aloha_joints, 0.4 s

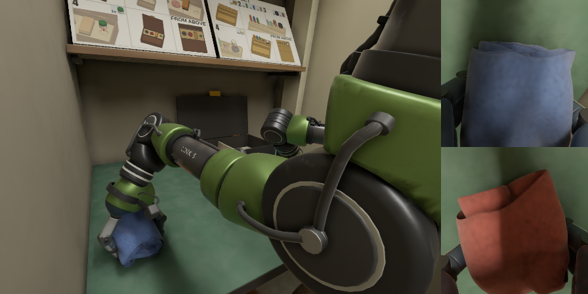R joints -28 9 82 -38 -106 -72, 474 -83 16, 0 0 -100, -7 100 0, 53, tips 0 -36 145, 12 34 146, -12 34 146. L joints 10 4 88 -40 -95 -87, 466 358 16, 0 0 -100, -26 97 0, 53, tips 0 36 145, 12 -34 146, -12 -34 146. Torso joints 694. Base. Camera 77 388 355, 82 -48 -31, -49 -87 4
[0.168, 0.071, 1.539, -0.697, -1.658, -1.525, 0.42, 0.000, 0.036, 0.145, 0.012, -0.034, 0.146, -0.012, -0.034, 0.146, -0.491, 0.160, 1.429, -0.656, -1.851, -1.252, 0.42, 0.000, -0.036, 0.145, 0.012, 0.034, 0.146, -0.012, 0.034, 0.146, 0.694, 0.000, 0.000, 0.000]

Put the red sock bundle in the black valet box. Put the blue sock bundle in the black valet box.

[0.168, 0.072, 1.536, -0.698, -1.657, -1.524, 0.27, 0.000, 0.023, 0.146, 0.012, -0.021, 0.146, -0.012, -0.021, 0.146, -0.491, 0.161, 1.427, -0.656, -1.850, -1.252, 0.27, 0.000, -0.023, 0.146, 0.012, 0.020, 0.146, -0.012, 0.020, 0.146, 0.694, 0.000, 0.000, 0.000]
